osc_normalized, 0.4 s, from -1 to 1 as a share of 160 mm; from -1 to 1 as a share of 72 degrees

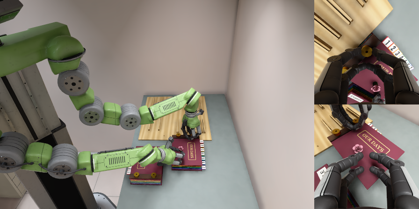R 366 469 69, 0 77 -64, 100 0 0, 12, tips 18 -14 146, 18 14 147, -18 14 147, -18 -14 147. L 326 620 62, 0 0 -100, 99 -13 0, 17, tips 18 16 147, 18 -17 147, -18 -5 143, -18 5 143. Base. Camera 864 -87 904, -61 55 -57, 70 71 -7

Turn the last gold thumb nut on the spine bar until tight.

[0.000, 0.000, 0.000, 0.000, 0.000, 0.000, 0.81, 0.000, 0.000, 0.000, 0.000, 0.000, 0.000, 0.000, 0.000, 0.000, 0.000, 0.000, 0.000, -0.036, 0.015, 0.003, -0.003, 0.000, -0.249, 0.97, 0.000, 0.000, 0.000, 0.000, 0.000, 0.000, 0.000, 0.000, 0.000, 0.000, 0.000, 0.000, 0.000, 0.000, 0.000]
